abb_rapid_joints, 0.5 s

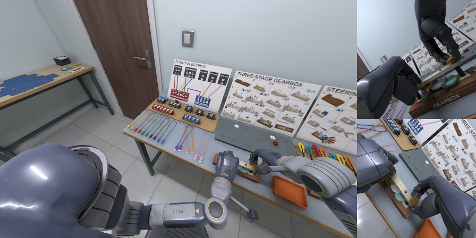R joints 63 64 -85 121 50 -76 31, 436 -167 81, -1 -1 -100, 93 37 -1, 21, tips 12 28 124, 25 64 125, 6 66 126, -11 43 56, -22 42 51. L joints -66 3 2 100 -81 -64 75, 435 -66 72, 77 -2 -63, -63 1 -77, 0, tips 21 -44 80, 18 -46 124, 6 -43 74, -10 -40 66, -22 -38 60. Torso joints 509. Base. Camera 104 34 573, 64 31 -70, 43 -90 0
T_ROB_R: MoveAbsJ [63.5,63.9,-85.2,120.9,50.4,-75.8,30.5], vmax, fine, tool0;
T_ROB_R: g_MoveTo 21.4;
T_ROB_R: Set_thumb [11.7,28.4,124.3];
T_ROB_R: Set_index [24.7,63.5,125.2];
T_ROB_R: Set_middle [6.0,66.1,125.7];
T_ROB_R: Set_ring [-10.5,43.0,55.9];
T_ROB_R: Set_little [-22.0,41.7,51.0];
T_ROB_L: MoveAbsJ [-66.2,2.8,2.1,100.2,-81.1,-64.0,74.8], vmax, fine, tool0;
T_ROB_L: g_MoveTo 0.0;
T_ROB_L: Set_thumb [20.7,-43.7,80.3];
T_ROB_L: Set_index [17.5,-45.8,123.7];
T_ROB_L: Set_middle [6.3,-43.1,74.2];
T_ROB_L: Set_ring [-9.9,-40.4,66.2];
T_ROB_L: Set_little [-22.3,-38.3,60.1];
Set_torso [508.8];
Set_base [0.0,0.0,0.0];

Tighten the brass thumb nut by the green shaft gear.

T_ROB_R: MoveAbsJ [66.7,66.6,-84.0,113.4,72.3,-67.4,-3.4], vmax, fine, tool0;
T_ROB_R: g_MoveTo 30.5;
T_ROB_R: Set_thumb [14.5,24.0,124.3];
T_ROB_R: Set_index [23.7,69.2,125.3];
T_ROB_R: Set_middle [6.1,69.8,125.8];
T_ROB_R: Set_ring [-10.5,40.6,62.3];
T_ROB_R: Set_little [-21.0,39.6,55.1];
T_ROB_L: MoveAbsJ [-66.1,2.6,2.2,99.4,-80.8,-64.0,75.1], vmax, fine, tool0;
T_ROB_L: Set_thumb [21.4,-44.4,80.9];
T_ROB_L: Set_index [20.5,-32.8,117.6];
T_ROB_L: Set_middle [6.1,-42.8,74.8];
T_ROB_L: Set_ring [-9.9,-40.6,66.1];
T_ROB_L: Set_little [-22.4,-38.6,60.6];
